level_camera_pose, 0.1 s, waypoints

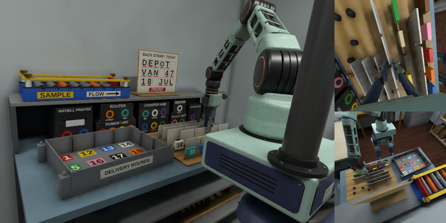R 237 317 1068, 0 100 0, 61 0 -80, 17. Base. Camera 1171, 2 23 97, 100 -9 0
R559579517500600500561500420017 B500500500

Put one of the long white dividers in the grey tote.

R559579517500600500560500420000 B500501500
